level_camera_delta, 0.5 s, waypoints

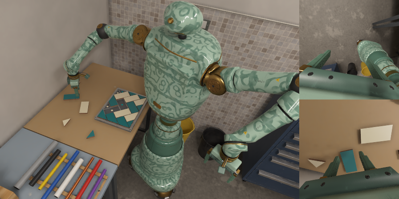R -406 947 1021, 1 100 -1, 21 -2 -98, 59. L 367 811 425, 0 100 0, -69 0 73, 110. Base. Camera 1808, 6 69 72, 100 -8 0

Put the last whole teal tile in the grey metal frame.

R481512508501501501500 L500500500 B500500500
